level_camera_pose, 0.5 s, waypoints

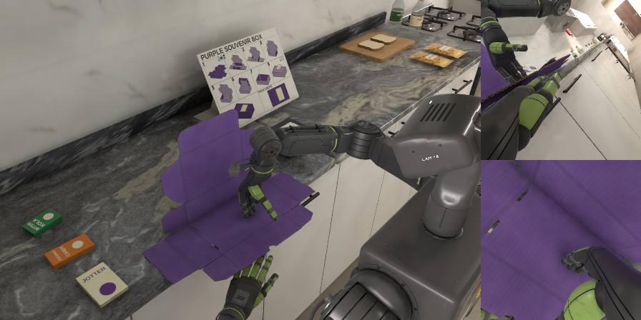R 54 804 904, 33 87 -35, -59 49 64, 96, tips 15 -12 123, 21 106 124, 4 104 125, -12 107 121, -28 102 103. L 45 953 762, 24 75 62, -29 66 -69, 30, tips 55 -104 74, 27 -143 97, 4 -153 102, -18 -145 97, -39 -123 85. Base. Camera 1759, 0 57 82, 100 0 0
R513701476533587465441549564096t500500500i500500500m500500500r500500500l500500500 L511738441524575562471566431030t500500500i500500500m500500500r500500500l500500500 B500500500

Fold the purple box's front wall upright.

R514702476534586463442550564096t501500500i500500501m500513498l499503498 L512734440527575561474566430029
